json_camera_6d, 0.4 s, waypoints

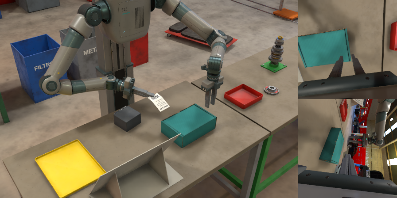R 18 -18 1894, 94 30 -14, 15 -75 -65, 0. L 345 27 1888, 0 82 57, 78 -36 51, 34. Base. Camera 1266, -1 -82 -57
{"right": {"position": [0.018, -0.018, 1.894], "rotation": [0.299, -0.590, 0.750, 0.146, -0.748, -0.647], "gripper": 0.000}, "left": {"position": [0.345, 0.027, 1.888], "rotation": [-0.623, -0.442, 0.645, 0.782, -0.357, 0.510], "gripper": 0.034}, "base": [0.000, 0.000, 0.000]}

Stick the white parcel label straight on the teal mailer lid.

{"right": {"position": [0.180, 0.038, 1.883], "rotation": [0.346, -0.613, 0.711, 0.116, -0.724, -0.680], "gripper": 0.000}, "left": {"position": [0.345, 0.027, 1.888], "rotation": [-0.623, -0.442, 0.646, 0.782, -0.356, 0.511], "gripper": 0.034}, "base": [0.000, 0.000, 0.000]}
